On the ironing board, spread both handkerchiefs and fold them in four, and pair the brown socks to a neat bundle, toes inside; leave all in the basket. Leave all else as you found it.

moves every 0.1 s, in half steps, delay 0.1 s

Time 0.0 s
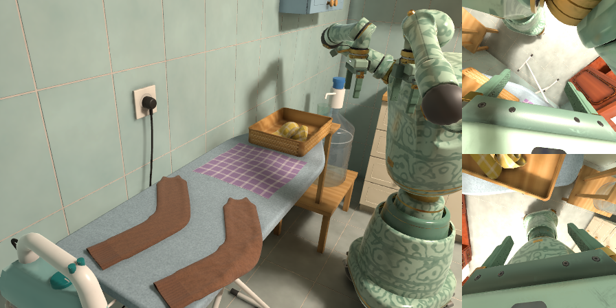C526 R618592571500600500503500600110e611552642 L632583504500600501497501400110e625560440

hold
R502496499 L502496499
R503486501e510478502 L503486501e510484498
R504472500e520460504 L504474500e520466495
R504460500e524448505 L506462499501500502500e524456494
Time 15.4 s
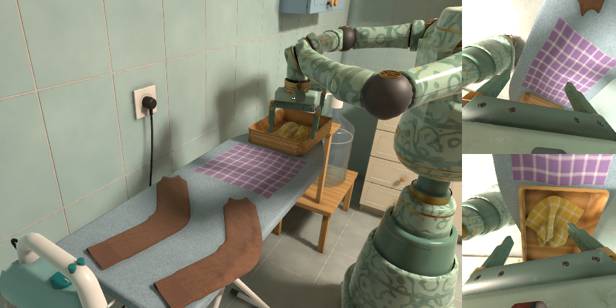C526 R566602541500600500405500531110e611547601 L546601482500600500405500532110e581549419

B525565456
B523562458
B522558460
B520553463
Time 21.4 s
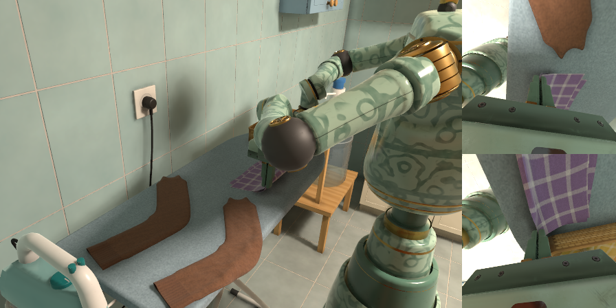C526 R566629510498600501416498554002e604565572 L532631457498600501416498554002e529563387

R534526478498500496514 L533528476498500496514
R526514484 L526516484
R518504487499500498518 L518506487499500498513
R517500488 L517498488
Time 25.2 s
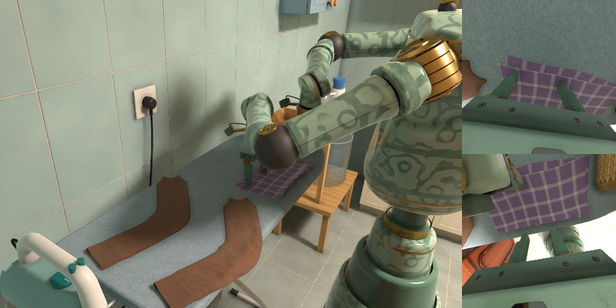C526 R556616479494600504554500584041e584546544 L525636479503600498555500584079e528575409

L494506511
L491506515
L491504515
L491504515
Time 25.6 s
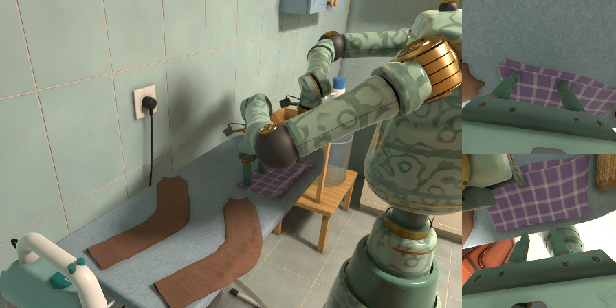C526 R556616479494600504554500584041e584546544 L523636481502600497554501584079e528575411

L491498515
L496472515
L503440516502500499490e487478510
L516428536502500499483
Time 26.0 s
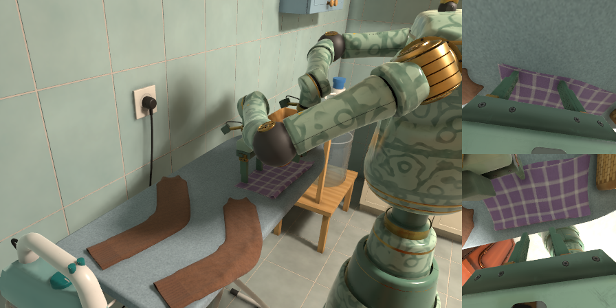C526 R556616479494600504554500584041e584546544 L522634483503600497554501584079e527574414

L526438558500500500471
L525458559
L521474546
L514486527
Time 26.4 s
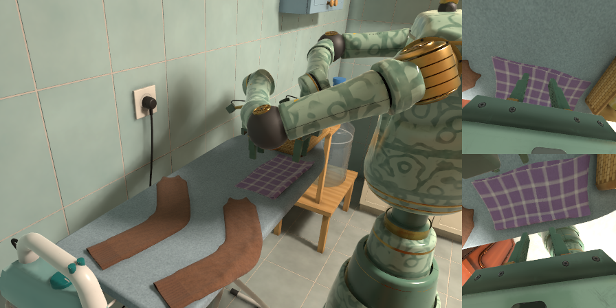C526 R556616479494600504554500584041e584546544 L525622494502600498554500584040e524569423

L506492513
L502496505
hold
hold
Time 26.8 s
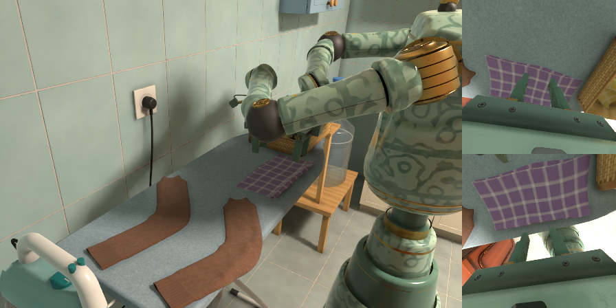C526 R556616479494600504554500584041e584546544 L527620498503600498554500584040e524567427

hold
R494546507500496500500 L508512494500498500500
R490588511500490500500e513572499 L513524490500494500504
R493594510499490498500 L517530488500490500500
